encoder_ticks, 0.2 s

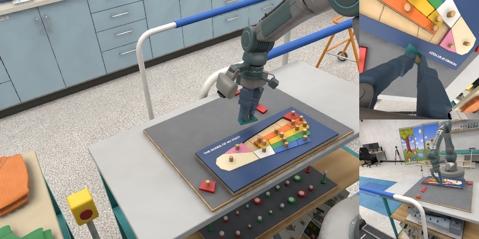R joints 6 24 106 15 55 -26, 534 4 884, -4 22 -97, -19 96 22, 11. Torso joints 54. Base. Camera -133 571 1508, 73 -36 -58, -51 -85 -11
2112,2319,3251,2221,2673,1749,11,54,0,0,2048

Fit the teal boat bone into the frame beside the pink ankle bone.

2085,2318,3254,2180,2719,1514,8,54,0,0,2048
